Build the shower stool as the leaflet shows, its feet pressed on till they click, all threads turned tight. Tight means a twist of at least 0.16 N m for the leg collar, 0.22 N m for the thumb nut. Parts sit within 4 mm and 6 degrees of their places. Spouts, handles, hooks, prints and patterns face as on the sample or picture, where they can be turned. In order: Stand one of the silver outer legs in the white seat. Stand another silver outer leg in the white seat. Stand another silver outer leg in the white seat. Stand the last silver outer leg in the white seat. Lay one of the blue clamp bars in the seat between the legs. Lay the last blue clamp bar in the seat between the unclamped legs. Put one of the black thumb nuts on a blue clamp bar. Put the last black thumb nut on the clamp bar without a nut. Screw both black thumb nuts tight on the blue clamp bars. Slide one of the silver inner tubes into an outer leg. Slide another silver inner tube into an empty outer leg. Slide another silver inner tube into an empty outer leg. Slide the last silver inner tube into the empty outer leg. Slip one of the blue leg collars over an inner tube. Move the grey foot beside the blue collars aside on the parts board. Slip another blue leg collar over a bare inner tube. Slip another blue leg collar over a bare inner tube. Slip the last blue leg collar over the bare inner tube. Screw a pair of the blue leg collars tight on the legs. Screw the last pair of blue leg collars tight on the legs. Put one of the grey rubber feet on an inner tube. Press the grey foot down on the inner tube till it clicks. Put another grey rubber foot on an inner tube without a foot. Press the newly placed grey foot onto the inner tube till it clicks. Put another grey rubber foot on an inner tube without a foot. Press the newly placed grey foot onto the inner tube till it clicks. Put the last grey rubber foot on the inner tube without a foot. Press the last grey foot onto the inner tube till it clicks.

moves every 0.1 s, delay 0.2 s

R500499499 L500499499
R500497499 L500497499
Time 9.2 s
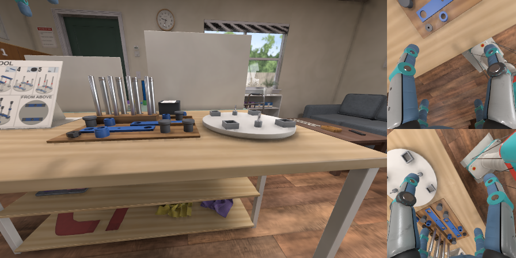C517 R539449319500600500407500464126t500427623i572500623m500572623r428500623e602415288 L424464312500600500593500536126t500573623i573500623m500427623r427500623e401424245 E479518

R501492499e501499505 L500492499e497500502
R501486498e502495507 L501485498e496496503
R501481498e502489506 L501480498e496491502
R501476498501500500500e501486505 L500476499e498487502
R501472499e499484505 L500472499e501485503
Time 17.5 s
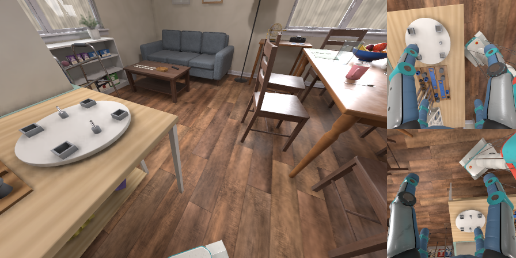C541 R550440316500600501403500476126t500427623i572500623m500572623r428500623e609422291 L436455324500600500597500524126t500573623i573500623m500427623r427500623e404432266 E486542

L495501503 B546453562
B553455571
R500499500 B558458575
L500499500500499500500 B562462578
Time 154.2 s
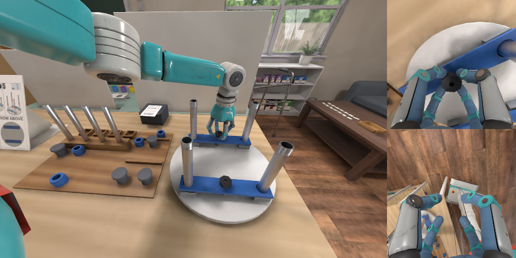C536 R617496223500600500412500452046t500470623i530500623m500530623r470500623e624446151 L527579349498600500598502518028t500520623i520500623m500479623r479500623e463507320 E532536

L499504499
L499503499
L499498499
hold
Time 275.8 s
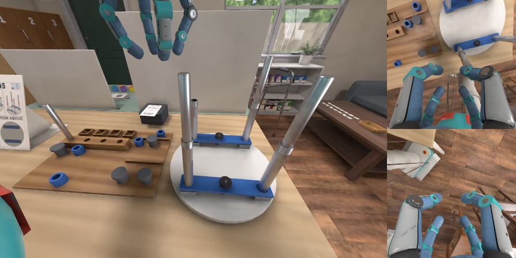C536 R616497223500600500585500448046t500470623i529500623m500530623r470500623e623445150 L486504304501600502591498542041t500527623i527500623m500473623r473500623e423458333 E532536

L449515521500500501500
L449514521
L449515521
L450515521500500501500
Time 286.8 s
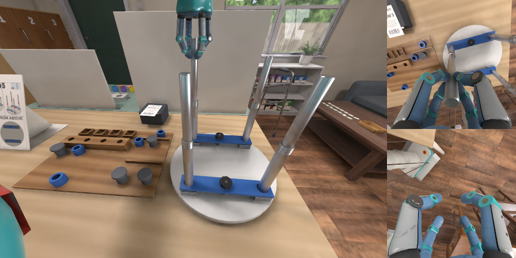C536 R616497223500600500585500448046t500470623i529500623m500530623r470500623e623445150 L502512350500600500590500543013t500512622i512500623m500486622r486500623e432463334 E532536

L499504499m499525484
L499505499m499525484
L499505500m499525483e500499500
L500504500m498525483
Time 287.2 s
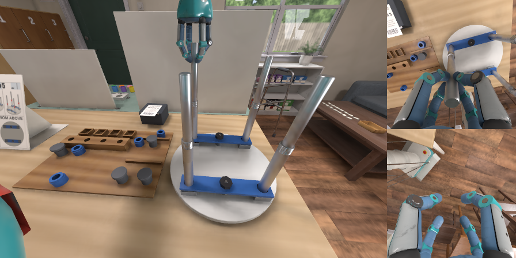C536 R616497223500600500585500448046t500470623i529500623m500530623r470500623e623445150 L502514350500600500591500542013t500512622i512500623m500486622r486500623e431464334 E532536

L500503500m498525484
L500504499t500482489m498525484
L499504499m498525484
L499504499m498525483
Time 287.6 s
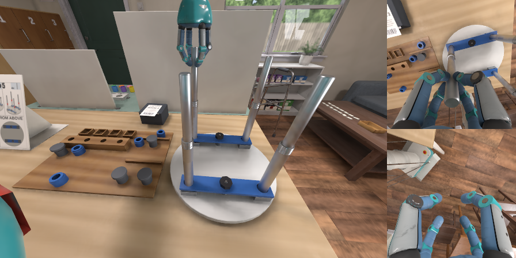C536 R616497223500600500585500448046t500470623i529500623m500530623r470500623e623445150 L502517350500600500590500543013t500512622i512500623m500486622r486500623e431464334 E532536

L500504499m498525483
L500505499m498525484
L500505499m498525484
L499504499m498525484
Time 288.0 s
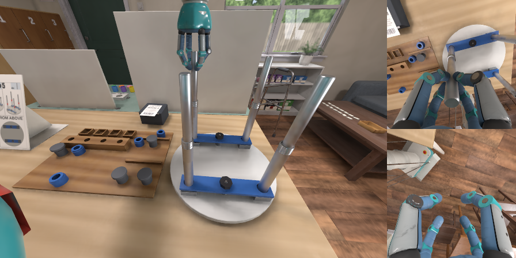C536 R616497223500600500585500448046t500470623i529500623m500530623r470500623e623445150 L502519350500600500590500543013t500512622i512500623m500486622r486500623e431465334 E532536

L499504499m498525483r528500481
L499503500m498525483
L499498499m498525484
Lm498525484
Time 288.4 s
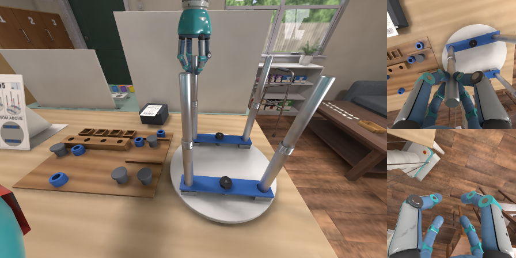C536 R616497223500600500585500448046t500470623i529500623m500530623r470500623e623445150 L502521350500600500590500543013t500512622i512500623m500486622r486500622e431466334 E532536

L500499500m498525484
Lm498525484
Lm498525484
Lm498525484
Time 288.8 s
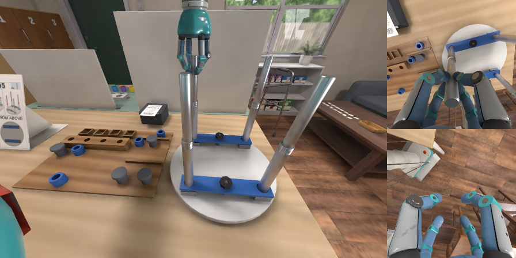C536 R616497223500600500585500448046t500470623i529500623m500530623r470500623e623445150 L502521350500600500590500543013t500512622i512500623m500486622r486500622e431466334 E532536

Lt500485491i477500485m498522487r524500485
Lt500493497i489500495m499510496r511500495
L500499499500501500500t500501500i501500500m500499500r499500500
Lt500502500i502500500m500498500r498500500
L499499499500502500500t500503500i503500500m500497500r497500500
L499493500500500500500t500503500i503500500m500497500r497500500
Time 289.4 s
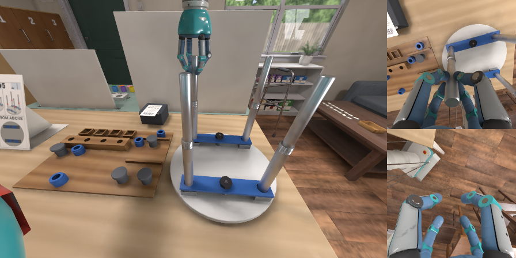C536 R616497223500600500585500448046t500470623i529500623m500530623r470500623e623445150 L502521350500600500591500542017t500515623i514500623m500484623r484500623e431466334 E532536

L499483500500498499500t500506500i508500500m500494500r495500500
L500470499500498499500m500496500
L500461498t500504500i505500500
L499454499
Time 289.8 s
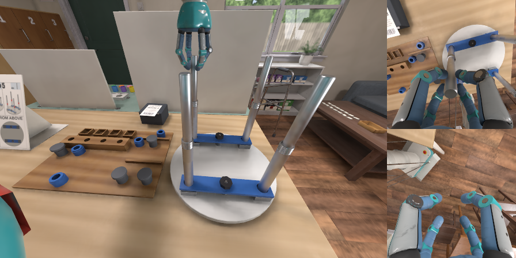C536 R616497223500600500585500448046t500470623i529500623m500530623r470500623e623445150 L502517350501600500590500543025t500519623i519500623m500480623r480500623e431465334 E532536

L499451500m500499501
L499450499
L500450499
L500453499e506471494
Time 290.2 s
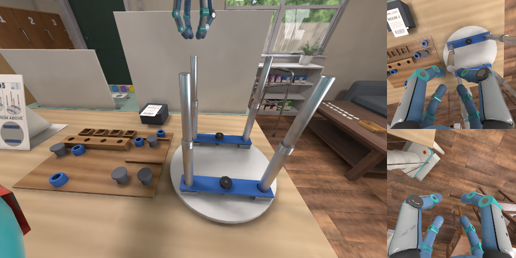C536 R616497223500600500585500448046t500470623i529500623m500530623r470500623e623445150 L502497350501600500590499543030t500522623i522500623m500478623r478500623e432457334 E532536

L500456498e505467492
L499465499e504471492
L499476499e503481494
L499487500
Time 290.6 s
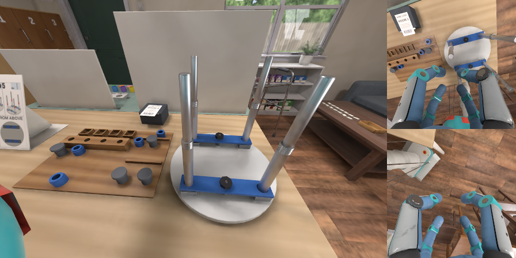C536 R616497223500600500585500448046t500470623i529500623m500530623r470500623e623445150 L502478350501600500590499543030t500522623i522500623m500478624r478500623e434445331 E532536

L499494500
hold
L500499499
hold
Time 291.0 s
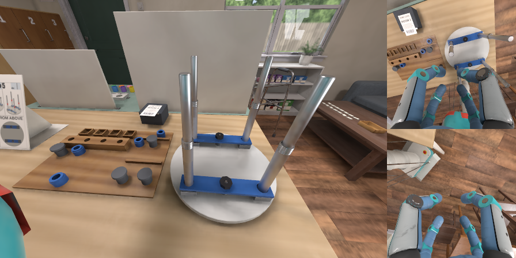C536 R616497223500600500585500448046t500470623i529500623m500530623r470500623e623445150 L502474350501600500590499543030t500522623i522500623m500478624r478500623e435440329 E532536

hold
hold
L499500498499500500500
L498502496497500500500
L497505494495500500500
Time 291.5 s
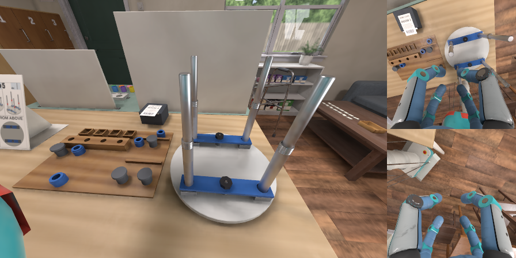C536 R616497223500600500585500448046t500470623i529500623m500530623r470500623e623445150 L502474350501600499590500543030t500522623i522500623m500478624r478500623e435440330 E532536

L496508491493500500500
L495511489491500500500e495504501
L494513486489500500500e494503501
L493514483487500500500e492505501
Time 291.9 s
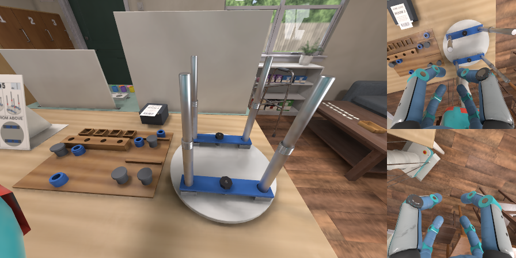C536 R616497223500600500585500448046t500470623i529500623m500530623r470500623e623445150 L501477347501600491590503543030t500522623i522500623m500478624r478500623e434442330 E532536

L493516480484500500500e492508502
L491516478482499500500e491509502
L490515475480498500500e489510502
L490514473478497500500e489512502
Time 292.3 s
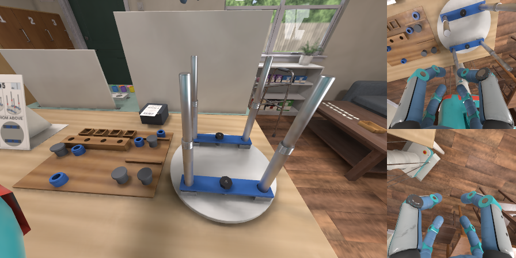C536 R616497223500600500585500448046t500470623i529500623m500530623r470500623e623445150 L498484339501595470590512541030t500522623i522500623m500478624r478500623e431444331 E532536

L489512471475496500500e487511501
L489510470473494500500e485511500
L489506470472493500500e485512500
L490502471471492500500e485513500
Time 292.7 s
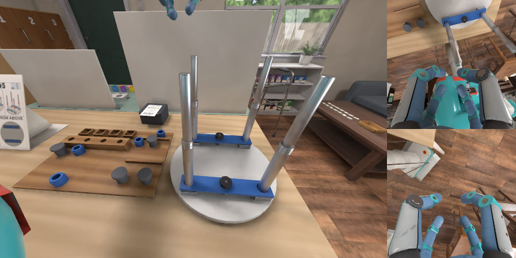C536 R616497223500600500585500448046t500470623i529500623m500530623r470500623e623445150 L494490326503580440588526540030t500522623i522500623m500478624r478500623e426448331 E532536

L491498473469490500500e483513499
L492494476468488501500e482513498
L494491481466486501500e482512497
L496488487465484501500e481512496
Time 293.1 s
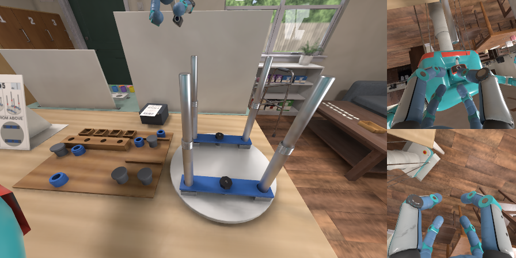C536 R616497223500600500585500448046t500470623i529500623m500530623r470500623e623445150 L491490314514546412582544536030t500522623i522500623m500478624r478500623e419453331 E532536

L497486494465483502500e480512495
L497486502464481503500e480512494
L498488510463479503500e480510493
L498490518463478504500e480509492
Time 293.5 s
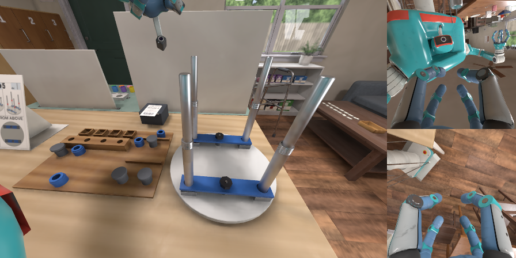C536 R616497223500600500585500448046t500470623i529500623m500530623r470500623e623445150 L490484310536499407573562528030t500522623i522500623m500478624r478500623e411459329 E532536

L497494526463476505500e479510491
L494501533463475506500e479510490
L490508539463475506500e481507490
L486516543463474507500e480506488
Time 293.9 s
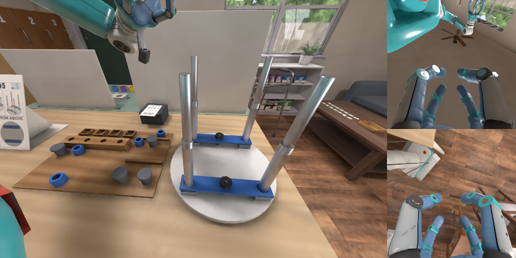C536 R616497223500600500585500448046t500470623i529500623m500530623r470500623e623446150 L489480320566458438561578512030t500522623i522500623m500478624r478500623e401463325 E532536

L481524545463473507500e481505488
L474532545464473508500e482502488
L467538543465473508500e482502487
L461545538466472508500e483501487
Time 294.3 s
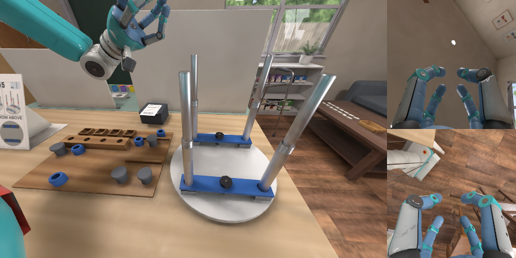C536 R616497223500600500585500448046t500470623i529500623m500530623r470500623e623446150 L483489340585447496552584488030t500522623i522500623m500478624r478500623e393465320 E532536

L455550531467472508500e484500487
L449552524468473508500e485498487
L445554517469474508500
L442553509470474508500
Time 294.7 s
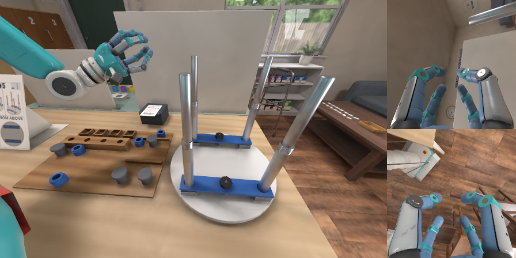C536 R616497223500600500585500448046t500470623i529500623m500530623r470500623e623445150 L464511356580470552551579468030t500522623i522500623m500478624r478500623e386466315 E532536

L440552500472475508500
L440548492474476507500
L440544486476477506500
L443540481477478506500
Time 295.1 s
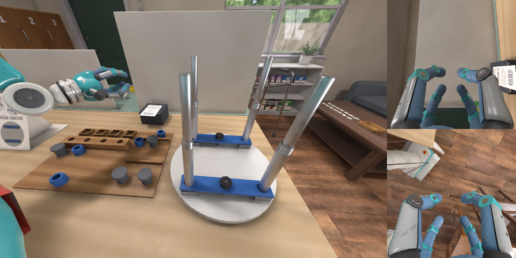C536 R616497223500600500585500448046t500470623i529500623m500530623r470500623e623445150 L438535359555508583557569456030t500522623i522500623m500478624r478500623e380465309 E532536

L446535477479479506500
L450529474482480506500
L455524472484482505500
L460520472485484504500
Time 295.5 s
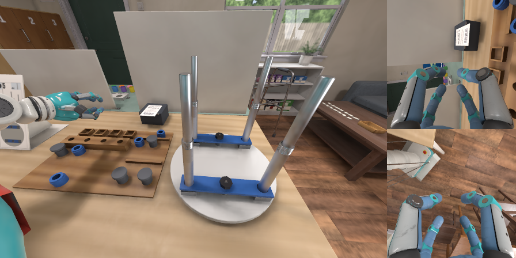C536 R616497223500600500585500448046t500470623i529500623m500530623r470500623e623445150 L411554348521543588568559456030t500522623i522500623m500478624r478500623e375462303 E532536

L465516474487486504500
L471512477490488503500
L477509480492490503500
L482506484493492502500
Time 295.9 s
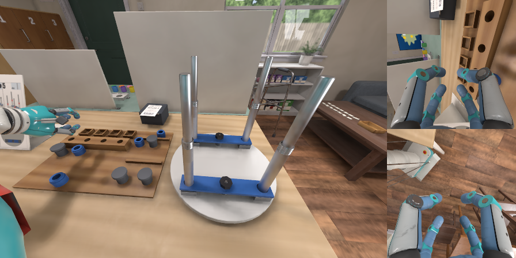C536 R616497223500600500585500448046t500470623i529500623m500530623r470500623e623445150 L396561338501558581573555459030t500522623i522500623m500478624r478500623e374461301 E532536

L488504488495495501500
L493501493497497501500
L497500497
hold
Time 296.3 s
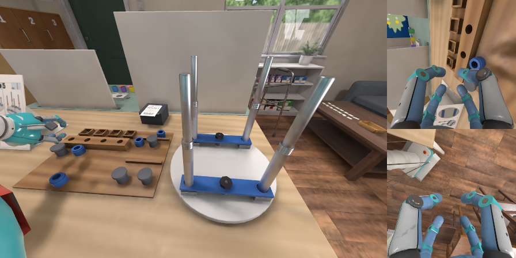C536 R616497223500600500585500448046t500470623i529500623m500530623r470500623e623445150 L389564331492565575576553462030t500522623i522500623m500478624r478500623e373460299 E532536

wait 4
L501498501
hold
hold
hold
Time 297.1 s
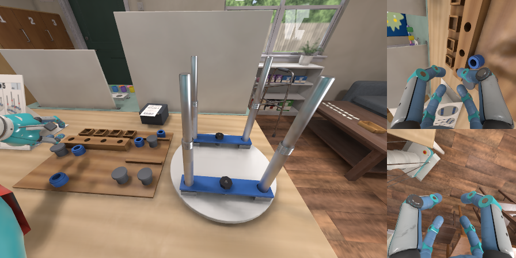C536 R616497223500600500585500448046t500470623i529500623m500530623r470500623e623445150 L389564331491566575576553462030t500522623i522500623m500478624r478500623e373460299 E532536

L500507499t500508501i508500500m500492500r492500500
L500516499t500517501i516500500m500484500r484500500
L500525499t500516500i516500500m500484500r484500500
L499529500
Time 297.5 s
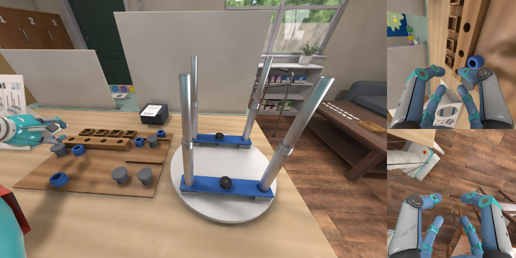C536 R616497223500600500585500448046t500470623i529500623m500530623r470500623e623445150 L389566331491566575576553462038t500526623i525500623m500475624r475500623e373461300 E532536

L500526500
L500519499
L500509499
hold
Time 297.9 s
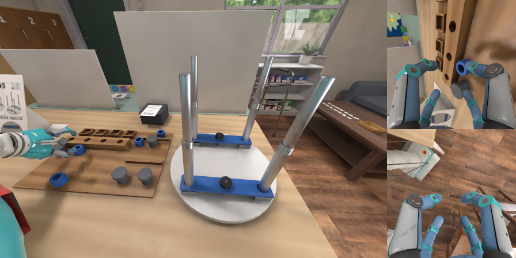C536 R616497223500600500585500448046t500470623i529500623m500530623r470500623e623445150 L389578331491566575576553462064t500539623i539500623m500461624r461500623e376472305 E532536

hold
L498505505501498499500
L495511512501497499500e507511507
L495515517500498500500
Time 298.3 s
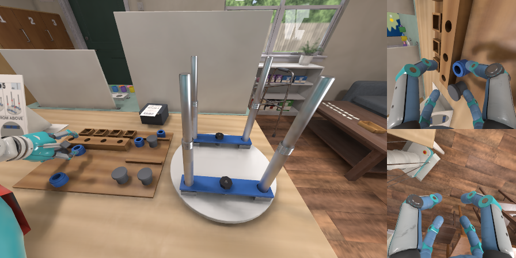C536 R616497223500600500585500448046t500470623i529500623m500530623r470500623e623445150 L389579331491566575576554462065t500539623i539500623m500461624r461500623e377475306 E532536

L496515519500498500500
L497514517
L497511513
L498506507
